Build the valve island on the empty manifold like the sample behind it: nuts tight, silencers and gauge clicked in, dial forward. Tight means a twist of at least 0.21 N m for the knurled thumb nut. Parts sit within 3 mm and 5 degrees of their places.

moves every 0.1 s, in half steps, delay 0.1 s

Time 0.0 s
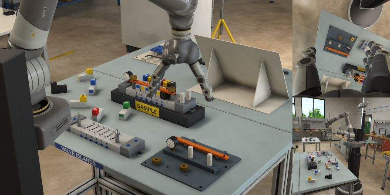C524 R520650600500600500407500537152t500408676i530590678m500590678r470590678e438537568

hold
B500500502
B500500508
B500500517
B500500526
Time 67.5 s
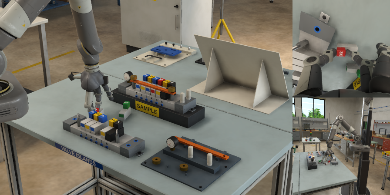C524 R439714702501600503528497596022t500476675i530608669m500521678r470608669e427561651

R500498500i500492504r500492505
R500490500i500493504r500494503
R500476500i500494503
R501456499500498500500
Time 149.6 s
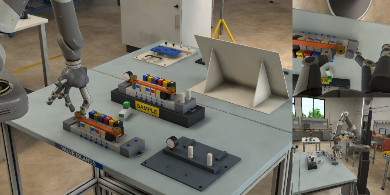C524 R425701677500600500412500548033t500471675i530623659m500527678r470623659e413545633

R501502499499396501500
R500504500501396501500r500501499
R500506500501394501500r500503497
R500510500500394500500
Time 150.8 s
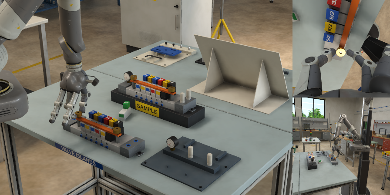C524 R425704677500600499453499412033t500471675i530624657m500527678r470622659e426552623

R497500500500518500500m500495500
R499500499499528501500t500503499m500494498
R500500500500558500500t500513495i500496503m500481492r500500499
R500500500500588500500t500522491i500493506m500469486r500497503
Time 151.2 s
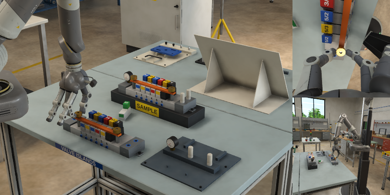C524 R425704677500600500437500422026t500473676i530624657m500523678r470621660e425552624

R500500500500600500500t500524489i500493506m500466483r500493505
R499500499500602500500t500525490i500492506m500466484r500493505
R500498497500604500500i500492506m500466484r500493505
R499498499500604500500i500492506r500492505
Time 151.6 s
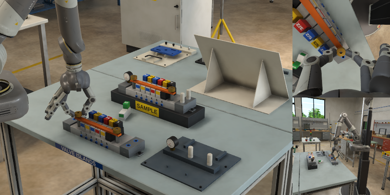C524 R425705677500600500403500477023t500475675i530617664m500521677r470614666e421549629

R499498499500602500500i500492505r500492505
R499498499500602500500i500492505r500493504
R499498499500602500500i500493504r500493504
R499498499500602500500i500493504r500494503
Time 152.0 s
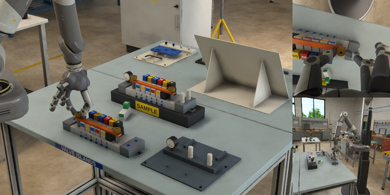C524 R425705677500600500420500561023t500475675i530606671m500521677r470604672e416547635

R499498499499602501500i500494503r500495503
R497498497499602501500i500495502r500496502
R499500499500602500500i500496502r500496502
R497498500499602499500i500496502r500498501
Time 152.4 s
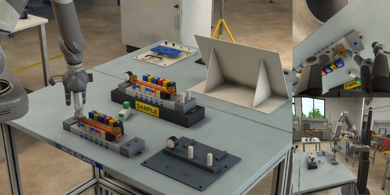C524 R425705677500600500486500599023t500475675i530599675m500521677r470598675e411545640

R497498500500602500500
R497500500500602500500i500497501r500499500
R497498500500602500500
R497498500500596500500
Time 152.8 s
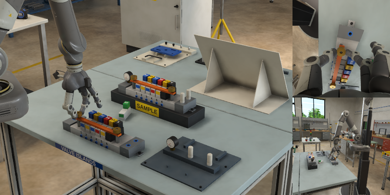C524 R425705677500600500560500580023t500475675i530595676m500521677r470596676e406544645

R499500501500560500500r500498500
hold
R499498501
hold
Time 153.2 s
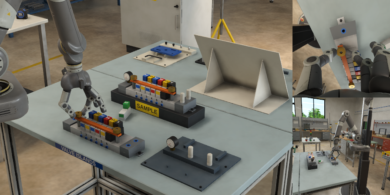C524 R425705677500600500585500553023t500475675i530594676m500521677r470594676e403544648

Rt500518493m500473489
Rt500506498m500490497
R499496501499492501500t500499500m500501500
R499492501499454501500t500498500m500502500
R499490501500412500500t500497500m500502500
R497488500500396500500
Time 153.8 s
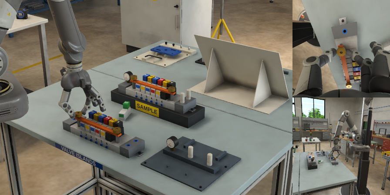C524 R425704677500600500576500565028t500473676i530594676m500524678r470594676e404543647

R499488499500394500500i500504498m500502500r500504498
R500492500500394500500i500516492m500502500r500514493e524502464
R500496500499394501500t500499500i500517491m500502500r500522488e528506468
R500498500499394501500i500516490m500502500r500519489
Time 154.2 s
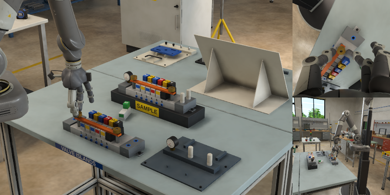C524 R425702677501600500506500600031t500471676i530599674m500526678r470598674e407543640

R500500500501394501500i500514490r500514491
R500500500501394501500i500513490r500510492
R499500499500396500500r500507494
R500500500500396500500i500505496
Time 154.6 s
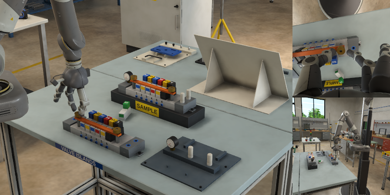C524 R425701677500600500431500572033t500471676i530619662m500527678r470621661e413544634

R500500500500394500500r500505496
R501502499500394500500i500501499
R500504497500394500500
R500506500500394500500i500501499
